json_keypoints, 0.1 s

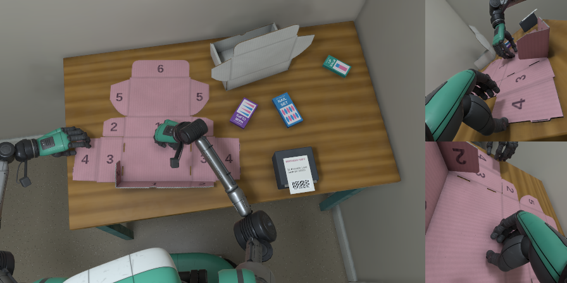R 546 -26 819, -3 -6 -100, 43 90 -7, 23, tips 15 28 124, 21 65 126, 4 66 126, -12 66 122, -28 69 109. L 545 264 831, 15 -45 -88, -27 84 -47, 49, tips 13 -13 124, 21 -77 125, 4 -77 125, -12 -77 122, -27 -79 109. Base. Camera 127 -153 2111, 31 -1 -95, -5 -100 0
{"right": {"points": [549.8, -19.1, 938.7, 537.1, -45.3, 820.3, 555.5, -6.9, 817.6], "thumb": [15.0, 28.0, 123.9], "index": [20.9, 65.4, 125.7], "middle": [4.0, 66.0, 125.5], "ring": [-12.4, 66.1, 121.7], "little": [-27.7, 68.8, 109.4]}, "left": {"points": [526.7, 318.0, 936.8, 535.7, 293.2, 814.7, 554.5, 235.1, 847.6], "thumb": [13.2, -12.5, 124.1], "index": [20.9, -76.8, 125.1], "middle": [3.9, -76.9, 125.0], "ring": [-12.4, -77.0, 121.6], "little": [-27.4, -78.7, 109.2]}, "base": [0.0, 0.0, 0.000]}

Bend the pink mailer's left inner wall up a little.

{"right": {"points": [547.2, -18.3, 914.8, 530.0, -51.6, 798.3, 550.4, -8.2, 792.9], "thumb": [15.1, 27.9, 123.9], "index": [23.6, 75.5, 127.5], "middle": [4.0, 66.1, 125.6], "ring": [-12.4, 66.0, 121.8], "little": [-27.6, 68.6, 109.4]}, "left": {"points": [529.0, 315.5, 933.1, 539.7, 283.7, 814.7, 554.3, 238.4, 840.6], "thumb": [16.1, -19.0, 124.1], "index": [20.9, -76.4, 124.8], "middle": [3.9, -77.0, 125.0], "ring": [-12.4, -76.9, 121.6]}, "base": [0.0, -0.1, -0.001]}
